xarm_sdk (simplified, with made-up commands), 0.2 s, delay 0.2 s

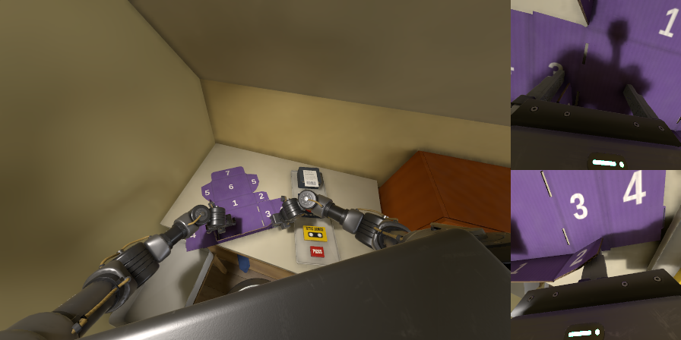R 410 -198 25, 11 22 -97, 4 -98 -21, 0. L 473 69 16, 21 1 -98, 5 -100 0, 110. Base. Camera 119 -19 876, 61 -15 -78, -24 -97 0
right.set_servo_cartesian([409.7, -198.3, 25.3, -167.7, -6.5, 1.1])
right.set_gripper_position(0)
left.set_servo_cartesian([473.1, 68.9, 16.4, 180.0, -12.3, 2.8])
left.set_gripper_position(846)
base.move(0.0, 0.0, 0.0)

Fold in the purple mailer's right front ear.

right.set_servo_cartesian([461.7, -144.3, 25.2, -167.9, -1.1, 2.1])
right.set_gripper_position(3)
left.set_servo_cartesian([474.1, 69.0, 6.6, 179.7, -12.2, 2.7])
